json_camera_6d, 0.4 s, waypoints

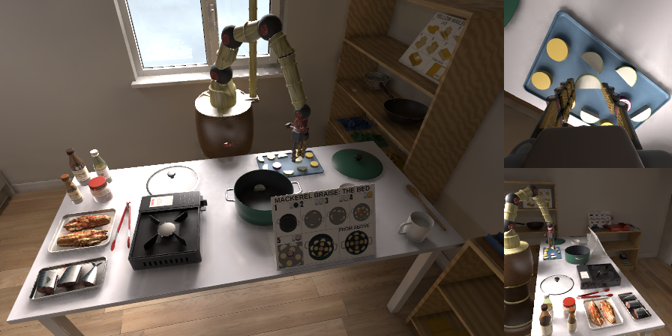R 255 -65 1587, 1 78 63, -67 47 -57, 56. Base. Camera 1022, -1 -77 -63
{"arm": {"position": [0.255, -0.065, 1.587], "rotation": [0.738, 0.417, -0.531, -0.675, 0.468, -0.571], "gripper": 0.056}, "base": [0.000, 0.000, 0.000]}

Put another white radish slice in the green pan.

{"arm": {"position": [0.206, -0.040, 1.432], "rotation": [0.962, 0.168, -0.216, -0.274, 0.607, -0.746], "gripper": 0.054}, "base": [0.000, 0.000, 0.000]}
